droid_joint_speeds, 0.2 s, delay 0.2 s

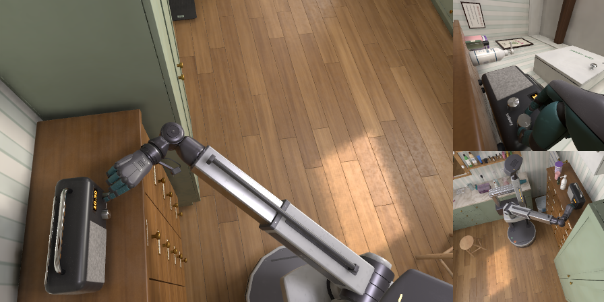R joints -47 107 250 97 -82 -103, 372 689 1395, -36 84 -40, -62 10 78, 7, tips 13 27 122, 15 66 123, 7 32 70, -8 29 64, -17 31 56. Torso joints 685. Camera 88 426 2205, 41 -7 -91, -15 -99 1

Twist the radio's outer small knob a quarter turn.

[-0.01, 0.21, -0.012, -0.60, -0.21, -0.40, 0.83, 0.004, -0.033, -0.001, 0.001, 0.026, 0.000, 0.000, 0.005, 0.041, -0.002, 0.000, 0.027, -0.003, 0.000, 0.028, 0.000]
